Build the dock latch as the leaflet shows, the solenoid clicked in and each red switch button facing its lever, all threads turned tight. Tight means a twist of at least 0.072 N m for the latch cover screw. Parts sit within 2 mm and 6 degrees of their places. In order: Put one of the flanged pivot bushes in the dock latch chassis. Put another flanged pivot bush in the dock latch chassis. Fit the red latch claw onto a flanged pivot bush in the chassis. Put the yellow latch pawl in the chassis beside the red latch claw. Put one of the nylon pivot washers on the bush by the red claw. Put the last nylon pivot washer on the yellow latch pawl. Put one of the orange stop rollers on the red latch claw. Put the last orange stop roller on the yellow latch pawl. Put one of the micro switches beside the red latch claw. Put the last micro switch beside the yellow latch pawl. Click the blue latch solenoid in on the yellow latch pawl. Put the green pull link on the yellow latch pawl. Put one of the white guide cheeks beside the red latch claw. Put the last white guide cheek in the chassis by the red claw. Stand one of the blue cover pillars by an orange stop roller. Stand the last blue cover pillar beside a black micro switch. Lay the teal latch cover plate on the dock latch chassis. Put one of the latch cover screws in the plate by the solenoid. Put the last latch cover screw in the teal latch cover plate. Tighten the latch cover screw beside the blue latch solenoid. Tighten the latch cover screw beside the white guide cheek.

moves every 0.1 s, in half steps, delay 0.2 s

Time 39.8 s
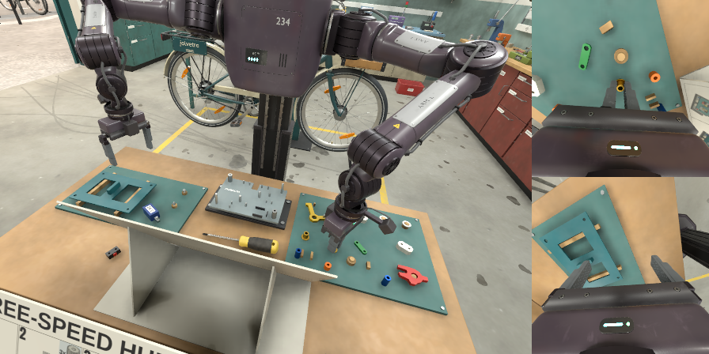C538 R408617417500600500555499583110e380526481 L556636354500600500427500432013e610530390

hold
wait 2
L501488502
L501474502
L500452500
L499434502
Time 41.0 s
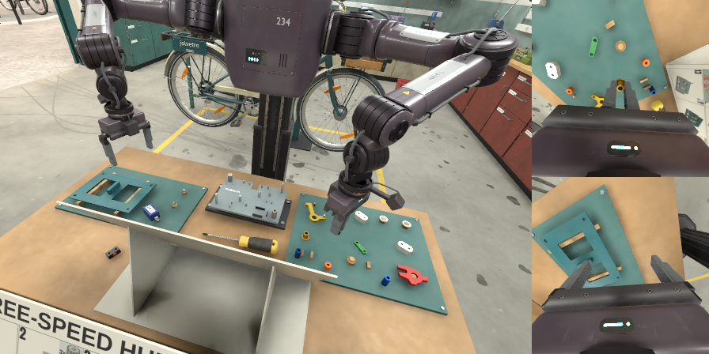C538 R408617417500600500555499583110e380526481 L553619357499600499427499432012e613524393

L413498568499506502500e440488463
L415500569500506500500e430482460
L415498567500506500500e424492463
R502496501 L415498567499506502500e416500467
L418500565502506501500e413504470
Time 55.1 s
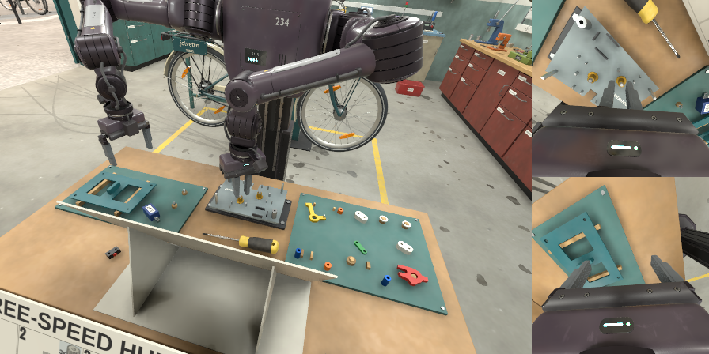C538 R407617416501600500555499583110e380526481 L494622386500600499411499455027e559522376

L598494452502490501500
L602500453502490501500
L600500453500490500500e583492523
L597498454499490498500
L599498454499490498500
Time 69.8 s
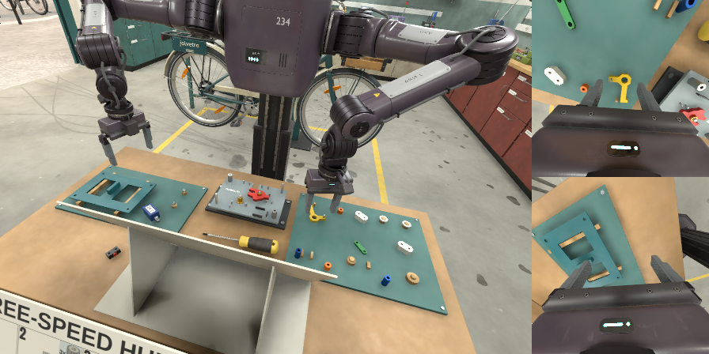C538 R408617416500600500555499583110e380525480 L549629380500600500400500492062e613524393

hold
hold
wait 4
L503512505
L505524506
L505530506
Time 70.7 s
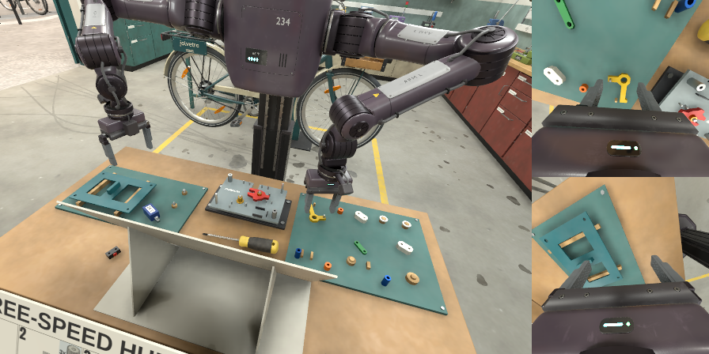C538 R408617416500600500555499583110e380525480 L549629380500600500400500492062e612524393

L501532502
L502524501e501524498
L502514501e504520501
L501508502e502512501
Le499504498
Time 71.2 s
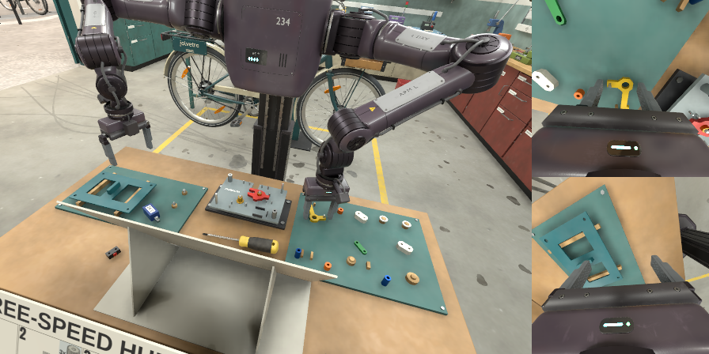C538 R408617416500600500555499583110e380525480 L549637381500600500400500492062e611528392

hold
L502498501500500500474
hold
hold
hold
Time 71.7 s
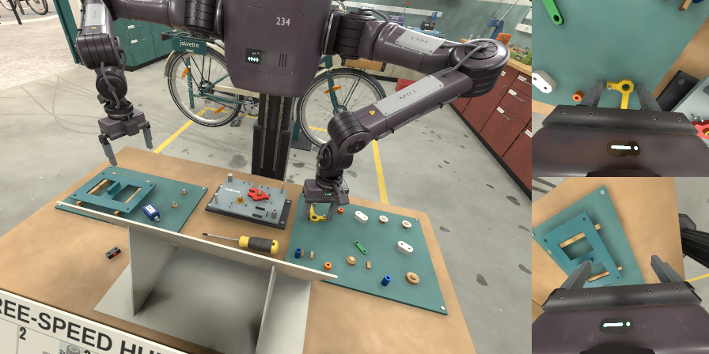C538 R408617416500600500555499583110e380525480 L549638381500600500400500492062e612530392

hold
hold
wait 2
L501488502
L501474502
L502456501
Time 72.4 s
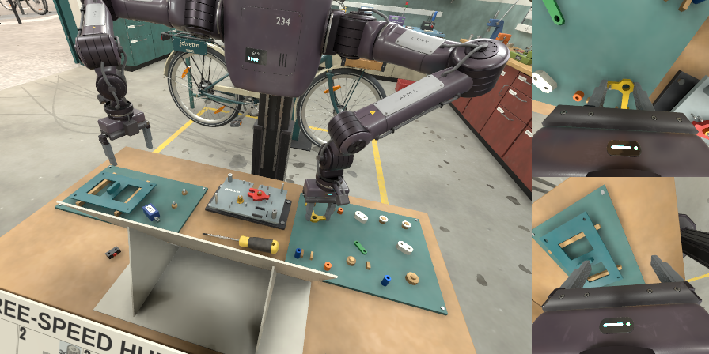C538 R408617416500600500555499583110e380525480 L550638381500600500400500492046e612530392

L499438502
L491426502500508500500
L480428503500520500500
L459454504502540501500e468474476
L438480506500558500500e444478456
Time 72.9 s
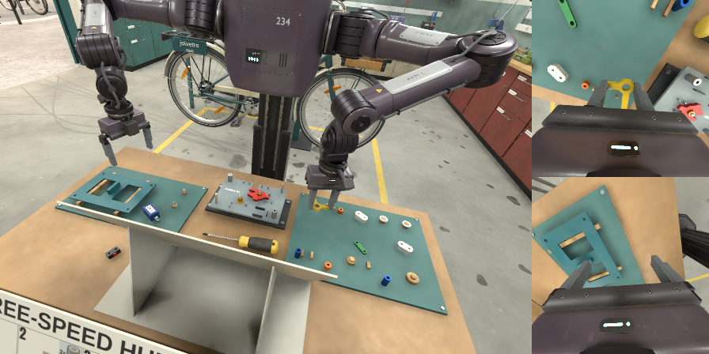C538 R408617416500600500555499583110e380525480 L549624381500600500400500494046e614525394

L429494506500566500500e431486452
L427500507500568500500
L429500508500570500500
L429496508499568502500
L429498508499568502500
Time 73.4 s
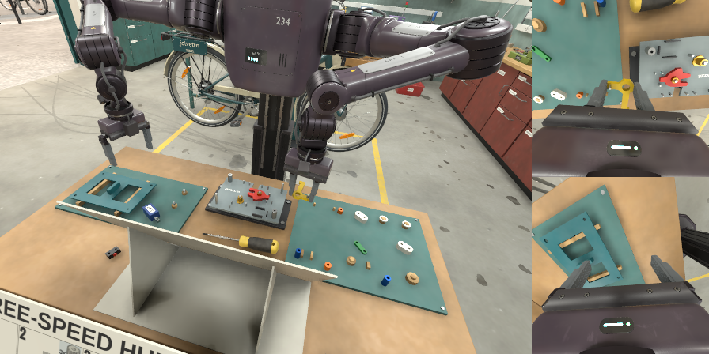C538 R407617416500600501555499583110e380525480 L532618382500600500411500546046e599520384

L429498506499568502500e419488478
L429498506500568500500
L429498506500568500500
L431500509501568502500
L433500507499566502500
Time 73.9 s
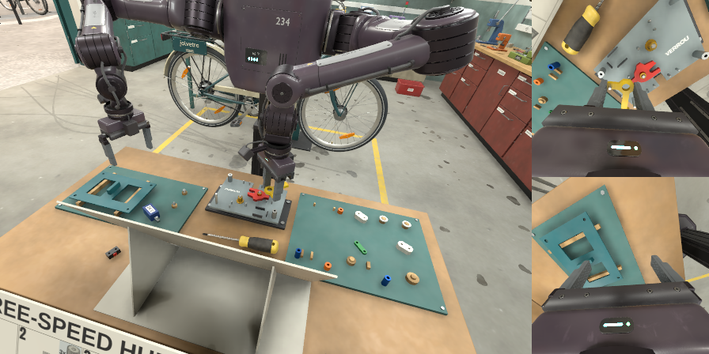C538 R407617416500600500555499583110e380525480 L512618383501600500459500591046e578517377

L442500506500560500500
L450504506500550500500
L467518505499532502500
L487526502499516502500
L499522502
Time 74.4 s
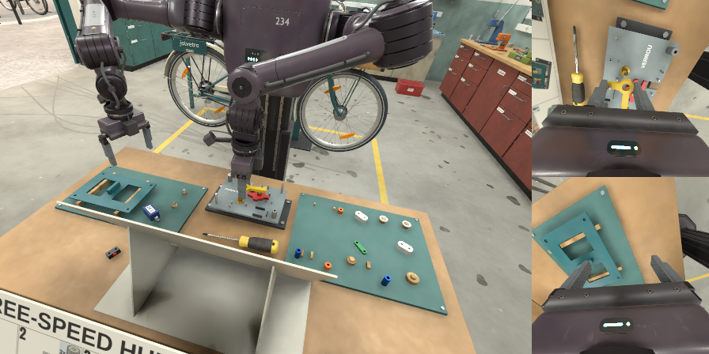C538 R407617416501600500555499583110e380525480 L494619385501600500517499599046e559516376

L503514503
L502506501500500500500
L502500501
hold
hold
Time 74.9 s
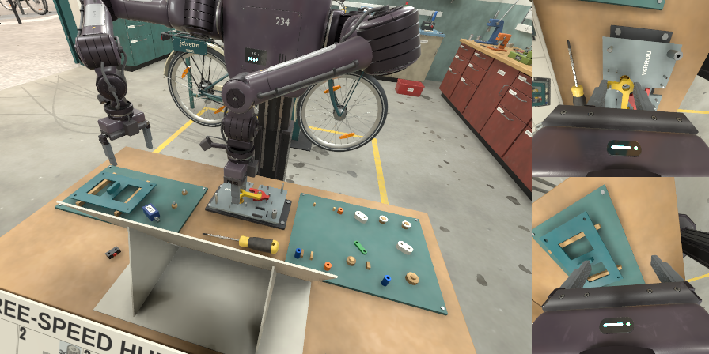C538 R408617416500600500555499583110e380525480 L492624385500600500524500597046e556519376

hold
hold
hold
L504498501
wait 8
L503504503
L503510503
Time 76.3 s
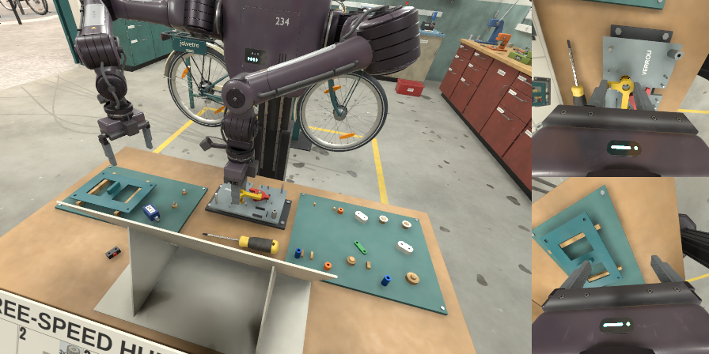C538 R407617416501600500555499583110e380525480 L492624385500600500524500597046e556519376

L502512501
L502508501
L503506503
L503504503
hold
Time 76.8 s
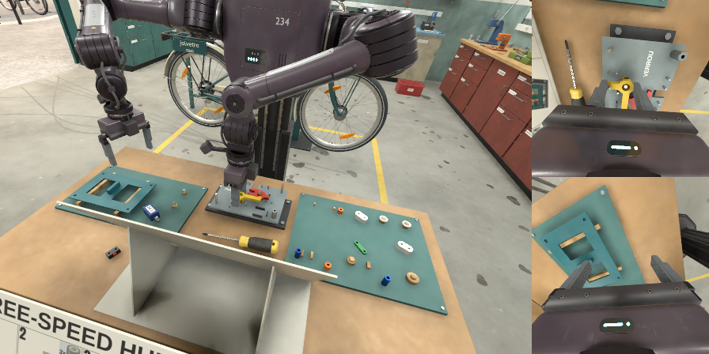C538 R407617416501600500555499583110e380525480 L492627385500600500524500597046e556520376

L502500501
hold
hold
L501504502
L503510503
L504512501
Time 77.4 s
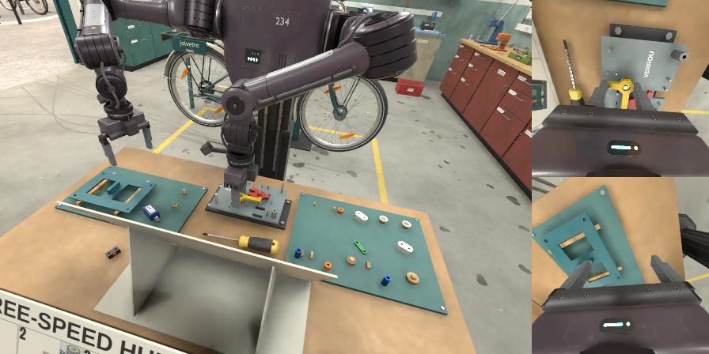C538 R407617416501600500555499583110e380525480 L492627385500600500524500597046e555521376

L502508501
hold
L503500503
hold
hold
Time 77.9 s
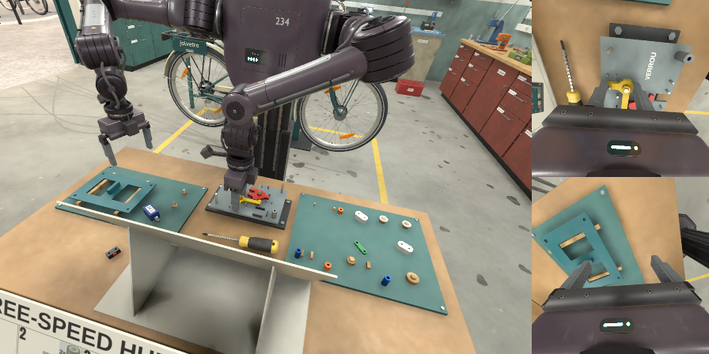C538 R407617416501600500555499583110e380525480 L492630385500600500524500597046e555522376

hold
L502500501500500500510
L502498501500500500506
hold
hold
hold
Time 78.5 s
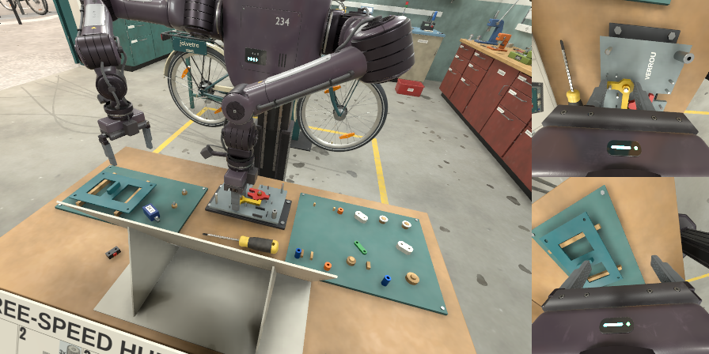C538 R407617416501600500555499583110e380525480 L492630385500600500524500597055e555522376

hold
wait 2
L504488501
L504476501
L506458502500498500500
L516446501500494500485e518464503
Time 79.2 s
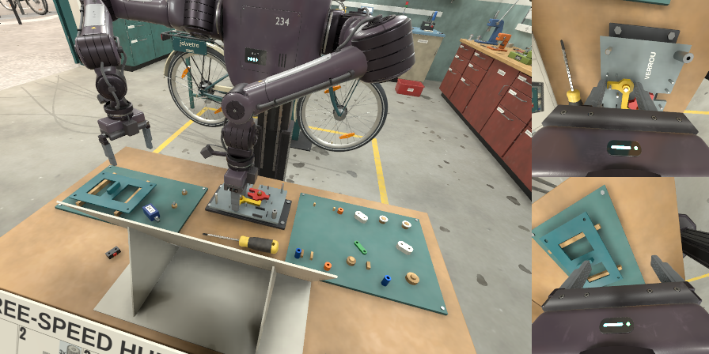C538 R407617416501600500555499583110e380525480 L492629385500600500524500597052e555522376

L550456500500480500500
L582474499500468500500
L598490500500462500500
L605496498500458500500
L605498498500458500500
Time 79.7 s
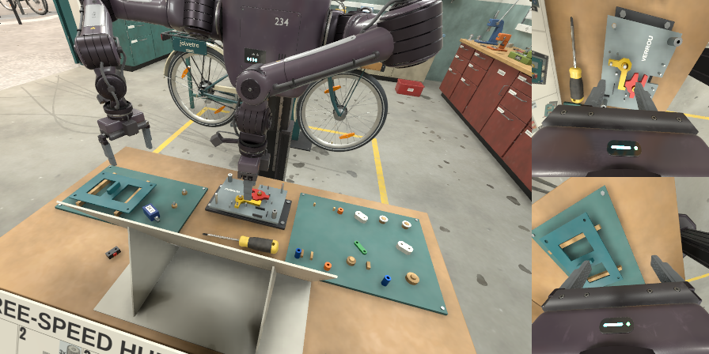C538 R407617417501600500555499583110e380525480 L502618385500600500510500600052e567515376

L604500500501458498500
L602500501501460498500e595500537
L604500500500460500500e600500549
L605500498500458500500
L605500498500458500500
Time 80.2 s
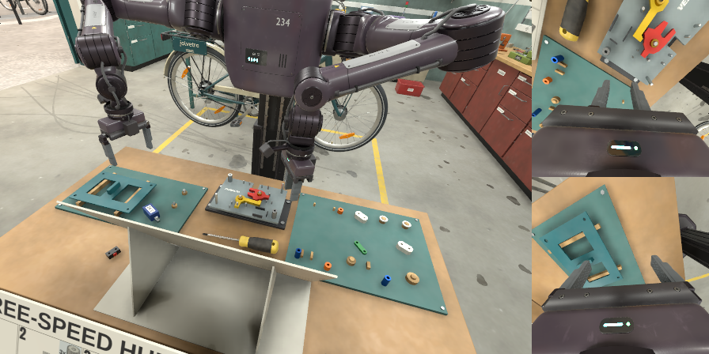C538 R408617416501600500555499583110e380526481 L530618384500600501470500595037e596516383

L605500498499460498500
L604498500501460498500
L602498499500458500500
L602500499500458500500
L604500500501458498500
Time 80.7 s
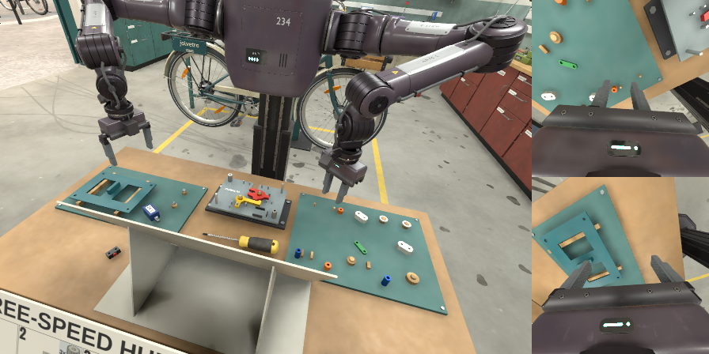C538 R408617416501600500555499583110e380525480 L559618383500600500435500576037e623521405

L602500499501460498500
L601500497498460499500
L596504499498462499500e519520575
L577520502501470498500
L552536501501480498500
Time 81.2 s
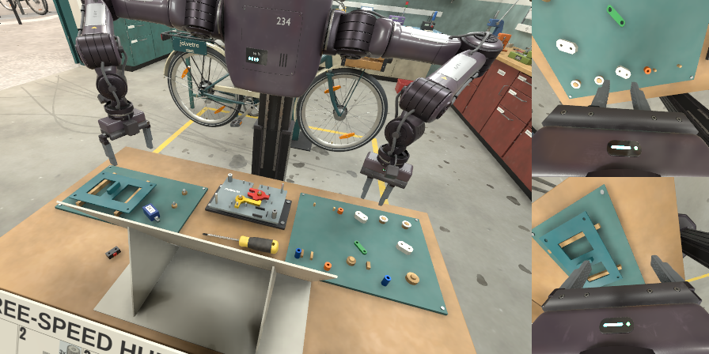C538 R408617416500600500555499583110e380525480 L587618383499600500411499545037e637531433

L523538499498490499500
L506536500
L499524502
L499514504500500500500
hold
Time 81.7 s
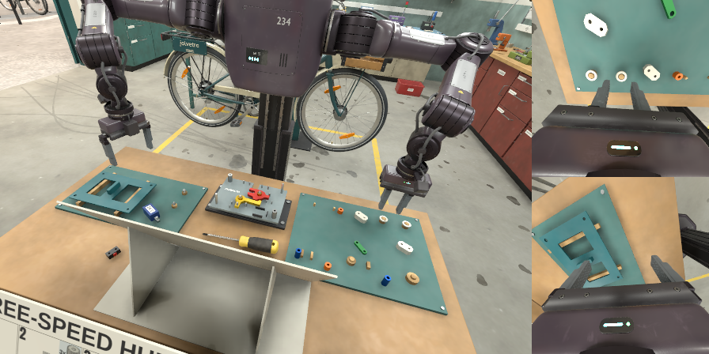C538 R408617416500600500555499583110e380525480 L600627382500600500404500529037e639532439

L499500502
hold
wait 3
L497500503
hold
hold
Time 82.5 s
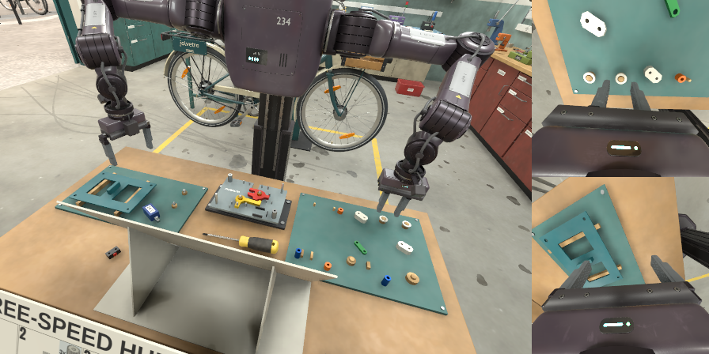C538 R408617416500600500555499583110e380525480 L599629383500600500404500529037e638531438

hold
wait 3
L500508500
L499518498
L499522498
L500520500
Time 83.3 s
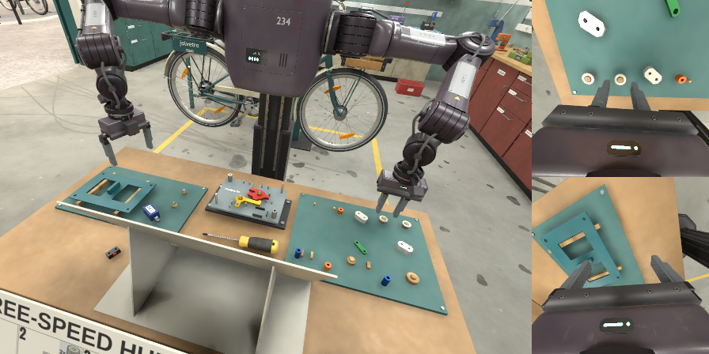C538 R408617416500600500555499583110e380525480 L599631382500600500404500529037e638531438

L499516502
L499512502
hold
hold
L499498502500500500475
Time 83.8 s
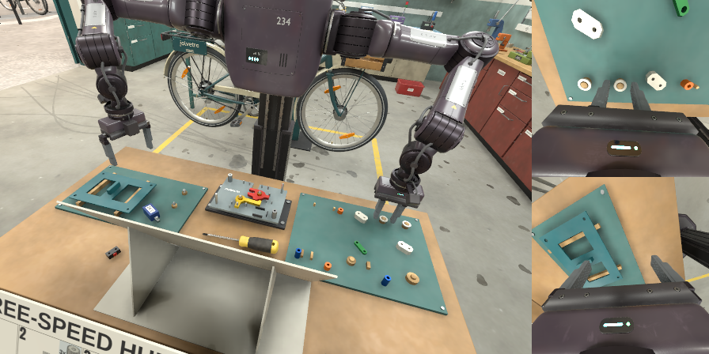C538 R408617416500600500555499583110e380525480 L599635382500600500404500529037e638531434

hold
hold
hold
hold
hold
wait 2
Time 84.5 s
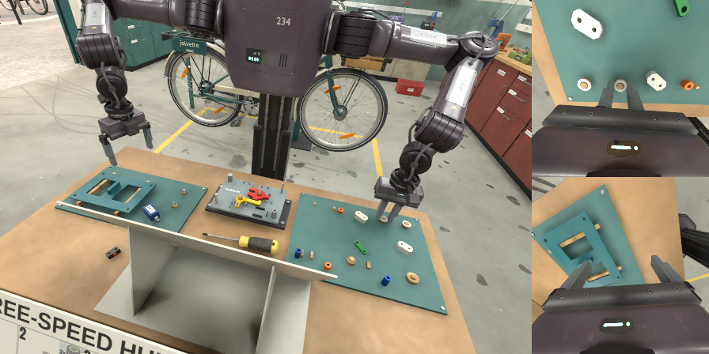C538 R408617416500600500555499583110e380525480 L599635382500600500404500529022e638531434

L499488502
L499476502
L501458502
L498442501
L482436505
L460440507
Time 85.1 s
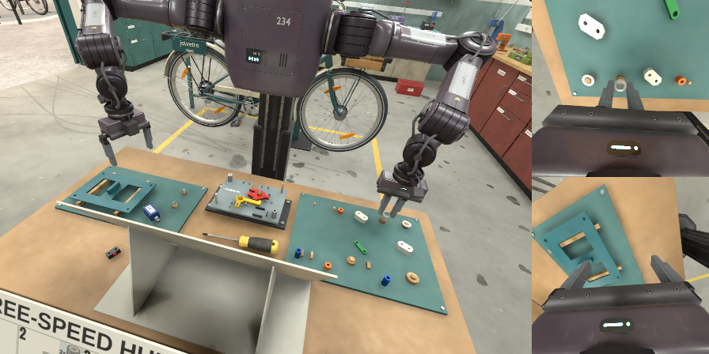C538 R408617416500600500555499583110e380525480 L599628382500600500404500529022e638531437

L432462511501498498500
L409484512
L398496513500498500500
L396500513
L397500515499498502500
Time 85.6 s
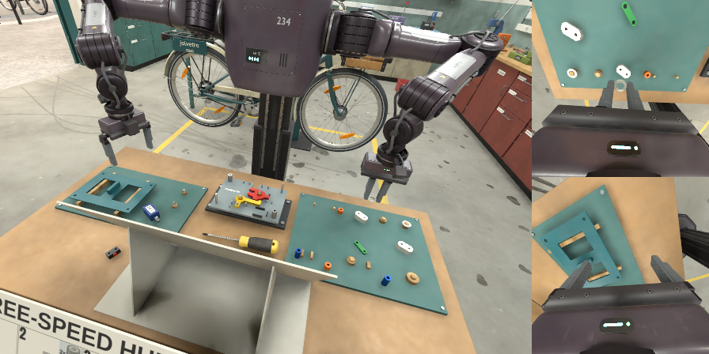C538 R408617416500600500555499583110e380525480 L582618384501600500404501528022e637529430

L399500516
L399500516e430484400
L400498514502498501500
L398498513500496500500
L397498515e399488418
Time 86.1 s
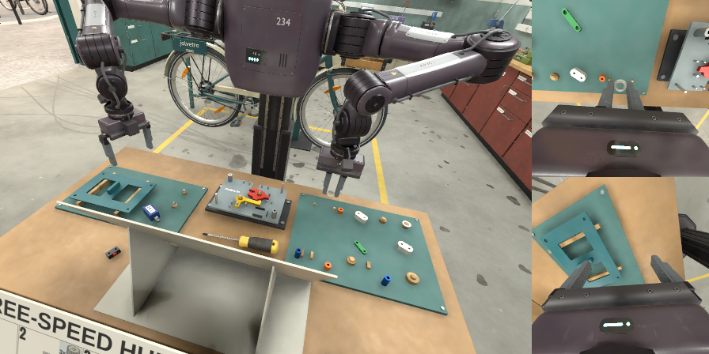C538 R408617416500600500555499583110e380525480 L553618388500600500404500527022e623526403

Re499496496 L399498516499498502500e396476429
L400498514e392484441
L402500515e391500453
L406502516502498501500e396494465
L417502513e402482477
